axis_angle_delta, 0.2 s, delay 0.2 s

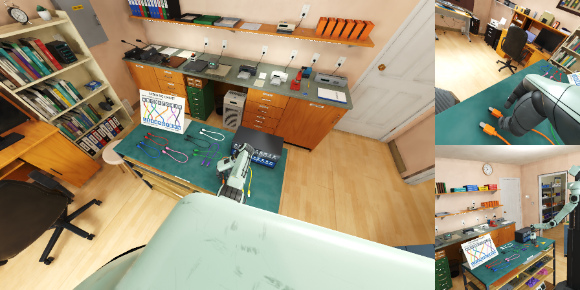R 129 -494 902, -4 17 -98, 96 26 0, 11, tips 19 35 149, 21 78 150, 8 53 89, -13 49 80. Base. Head -74 52. Camera 51 -72 1796, 17 -59 -79, -96 -28 0

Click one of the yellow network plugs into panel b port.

position: -0.4 1.3 -2.2; rotation: 0.35 0.08 -0.93 0.3; gripper: 1.2; thumb: 0.0 0.0 0.0; index: 0.0 0.0 0.0; middle: 0.0 0.0 0.0; ring: 0.0 0.0 0.0
head: 0.1 0.0
